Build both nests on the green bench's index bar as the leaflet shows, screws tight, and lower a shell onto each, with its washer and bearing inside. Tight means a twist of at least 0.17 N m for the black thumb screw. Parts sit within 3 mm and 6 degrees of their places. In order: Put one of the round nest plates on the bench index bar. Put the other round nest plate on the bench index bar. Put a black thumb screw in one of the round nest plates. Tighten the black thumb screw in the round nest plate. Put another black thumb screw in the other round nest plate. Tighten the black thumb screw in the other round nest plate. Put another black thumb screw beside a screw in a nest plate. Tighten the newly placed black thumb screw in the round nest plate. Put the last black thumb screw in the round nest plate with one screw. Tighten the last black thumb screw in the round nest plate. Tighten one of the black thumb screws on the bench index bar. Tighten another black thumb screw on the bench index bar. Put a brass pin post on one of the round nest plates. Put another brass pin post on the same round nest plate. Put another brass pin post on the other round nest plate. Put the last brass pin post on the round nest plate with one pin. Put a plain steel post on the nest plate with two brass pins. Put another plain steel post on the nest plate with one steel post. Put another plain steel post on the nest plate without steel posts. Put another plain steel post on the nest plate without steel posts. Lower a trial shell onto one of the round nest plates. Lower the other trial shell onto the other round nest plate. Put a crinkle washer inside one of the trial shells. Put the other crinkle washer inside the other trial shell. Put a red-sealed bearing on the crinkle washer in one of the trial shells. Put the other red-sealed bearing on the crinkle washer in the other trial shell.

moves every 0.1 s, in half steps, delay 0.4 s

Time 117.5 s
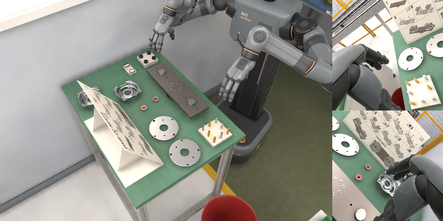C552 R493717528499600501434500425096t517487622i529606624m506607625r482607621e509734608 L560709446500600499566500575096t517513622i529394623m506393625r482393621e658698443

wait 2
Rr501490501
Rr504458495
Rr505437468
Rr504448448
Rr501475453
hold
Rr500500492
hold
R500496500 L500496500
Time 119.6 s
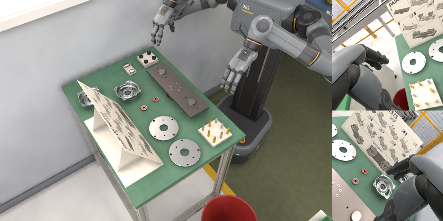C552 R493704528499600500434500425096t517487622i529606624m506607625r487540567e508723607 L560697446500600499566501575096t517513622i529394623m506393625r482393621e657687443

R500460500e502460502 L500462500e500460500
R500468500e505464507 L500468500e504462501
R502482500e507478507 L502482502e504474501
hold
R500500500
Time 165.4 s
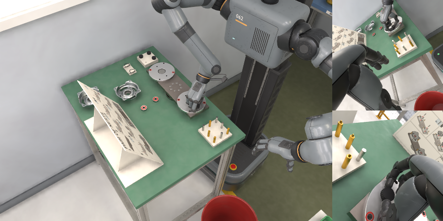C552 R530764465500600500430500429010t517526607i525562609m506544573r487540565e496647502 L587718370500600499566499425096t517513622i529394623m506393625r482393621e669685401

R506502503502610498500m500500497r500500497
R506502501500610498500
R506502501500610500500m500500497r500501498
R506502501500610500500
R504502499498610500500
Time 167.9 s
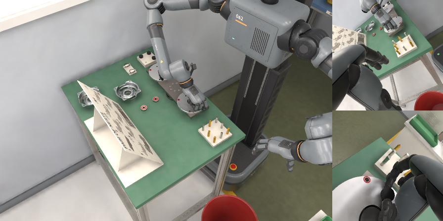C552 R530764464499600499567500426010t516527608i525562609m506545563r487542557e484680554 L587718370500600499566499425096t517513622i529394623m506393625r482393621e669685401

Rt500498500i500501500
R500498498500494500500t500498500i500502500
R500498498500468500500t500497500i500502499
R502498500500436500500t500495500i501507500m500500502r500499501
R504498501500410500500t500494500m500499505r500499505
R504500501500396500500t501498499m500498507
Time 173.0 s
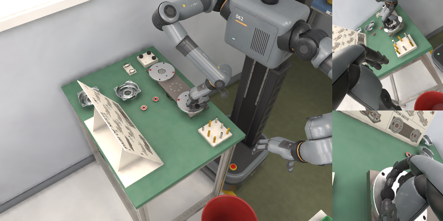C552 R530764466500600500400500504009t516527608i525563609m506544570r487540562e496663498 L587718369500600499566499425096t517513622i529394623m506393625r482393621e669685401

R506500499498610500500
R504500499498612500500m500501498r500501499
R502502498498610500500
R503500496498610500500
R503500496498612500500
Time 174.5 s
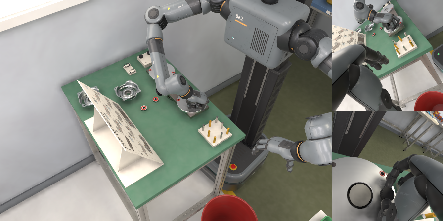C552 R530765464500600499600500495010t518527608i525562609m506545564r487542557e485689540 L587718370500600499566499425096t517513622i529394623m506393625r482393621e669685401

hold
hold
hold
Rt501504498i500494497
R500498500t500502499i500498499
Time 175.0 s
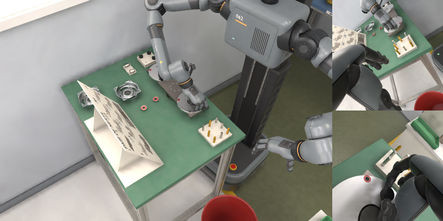C552 R530764464499600498568499426010t517527608i525562609m506545564r487542557e484682555 L587718370500600499566499425096t517513622i529394623m506393625r482393621e669685401

Rt500499500i500501500
R502498498502494500500t500498500i500501500
R502498498502468502500t500497501i500502500
R502496498500436502500t500497500i500502499
R504498499500410500500t500495499i500507499m500500502r500499501
R504500501500394498500m500499505r500499505
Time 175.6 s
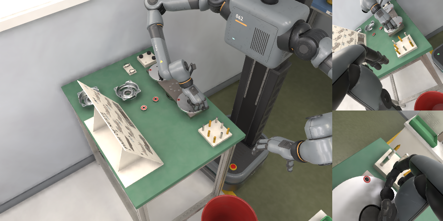C552 R530764464500600499567499426011t517526608i525563610m506545564r487542557e484682556 L587718370500600499566499425096t517513622i529394623m506393625r482393621e669685401

R504500501500388500500t500499499m500500506
R504500501502388500500m500500506r500499506
R504500503502388502500m500500506r500499505
R502498502502388502500r500499504
R501500504502388502500
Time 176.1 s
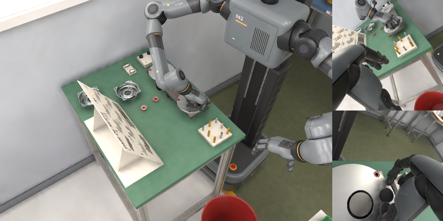C552 R531764464500600498599500490020t517520607i526570609m506544567r487541560e484688545 L587718370500600499566499425096t517513622i529394623m506393625r482393621e669685401

R501500504502388502500m500500501r500500501
R499500504500388502500m500500501r500500501
R497500506500388502500
R497500506500388502500
R497500504499388504500
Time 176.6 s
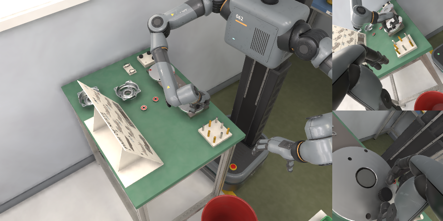C552 R532764465501600499559500581019t517522607i526571609m506544574r487540566e488688519 L587718370500600499566499425096t517513622i529394623m506393625r482393621e669685401

R495500503499388504500
R495500503500388502500
R496500501500390502500
R496500501500388502500
R496498501500388500500
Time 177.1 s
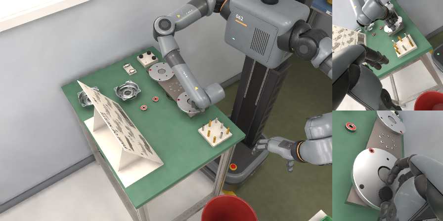C552 R531764466501600499459501591019t517522607i526571609m506544575r487540567e493680503 L587718370500600499566499425096t517513622i529394623m506393625r482393621e669685401

R496498499500388500500e499434504
R496500499500390500500 Le502494500
R496500499500390500500
R498498498500392500500
R498498498500392500500
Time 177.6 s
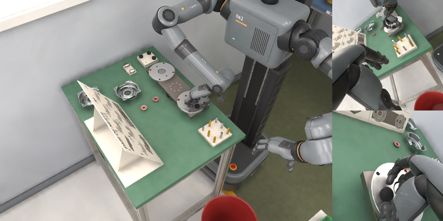C552 R530764466501600500400501509019t517522607i526571609m506544575r487540567e495666499 L587718370500600499566499425096t517513622i529394623m506393625r482393621e669685401

R498498498498404500500e502436531
R500500498498422500500
R500500498500454500500
hold
hold
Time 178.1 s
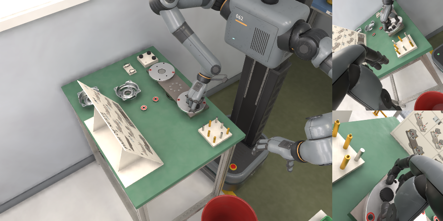C552 R530764465500600500441500419019t517522607i526571609m506544575r487540567e494648505 L587718370500600499566500425096t517513622i529394623m506393625r482393621e669684401

hold
R498502500t500505500i499495500
R500504500
R500504500
Ri499495500
Rt500497500
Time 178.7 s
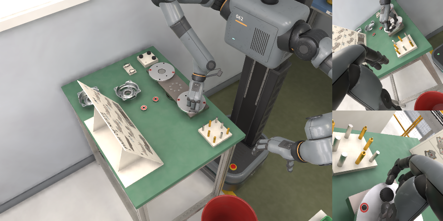C552 R530764465500600500466500406019t517522607i526571609m506544575r487540567e495641508 L587718370500600499566499425096t517513622i529394623m506393625r482393621e669684401

R500500500500506500500i499495500
R500500500500532500500t501501500i500498499
R500500502500564500500t501508498i499494497m500500497r500500498
R499500504500590500500t501512497i499491495r500500497
R501500506500604500500t501514495i499488493m500500497
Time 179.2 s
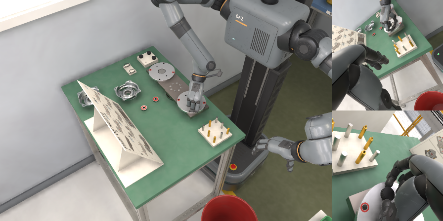C552 R530764465500600500466500406012t517525607i525564609m506544575r487540567e495642507 L587718370500600499566499425096t517513622i529394623m506393625r482393621e669684401

R501500504500610500500t502514495i499487493m500500497r500500497
R503500505500612500500m500500497r500500497
R503500505500610500500t504515494i499484492m500500497r500500497
R503502505500610500500m500500497r500500497
R506502503500610498500m500500497r500500497
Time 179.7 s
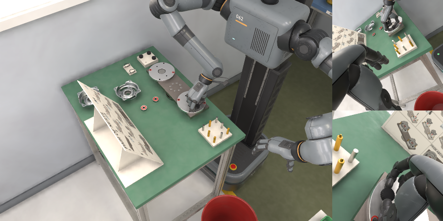C552 R530764465500600500417500445009t516527607i525562608m506544572r487540564e494653503 L587718370500600499566499425096t517513622i529394623m506393625r482393621e669684401

R506502503500610498500
R506502501500610498500i499484491m500500497r500501498
R506502501500610500500
R506502499498610500500
R506502499498610500500m500501499r500501499
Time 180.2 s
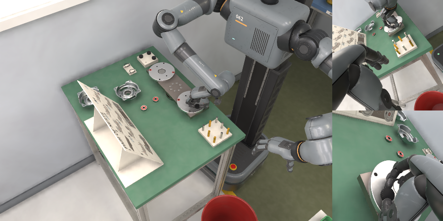C552 R530764466500600500411500545009t517528608i525562609m506544567r487540560e495672499 L587718369500600499566499425096t517513622i529394623m506393625r482393621e669684401

R506502499498610500500
R505502497498610500500
R505502497498610500500
R505500497496610499500
R503500496496610501500
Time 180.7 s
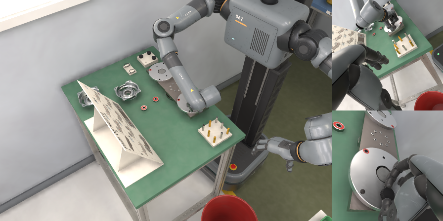C552 R531765465500600500495500600009t517528608i525562609m506544564r487541558e493685506 L586718370500600499566499425096t517513622i529394623m506393625r482393621e669684401

R503502496498612502500e481506592
R501500496498612500500
R499500496498612500500
R499500496498610502500
R498500498500608502500
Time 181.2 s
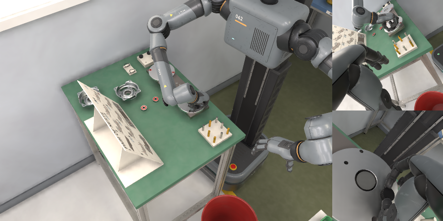C552 R531765465500600500583500555009t517528608i525562609m506545564r487542557e487692525 L586718370500600499566499425096t517513622i529394623m506393625r482393621e669684401

R498500498500598500500
R498500498500580500500
R498500498498546500500t504513494i499486492m500500499r500501499
R498500498498516500500t504512495i499487493
Rt505513495i499486492
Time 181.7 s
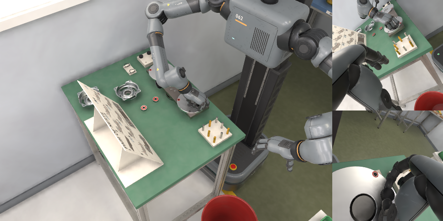C552 R530765464499600499590500456009t516528608i525562609m506545564r487542557e485689551 L587718370500600499566499425096t517513622i529394623m506393625r482393621e669684401

R499500496t506514494i499485491
Rt504511495i499488493
Rt502504499i500496498
R499498496t500499500i500501500
R499498496502500502500t500498500
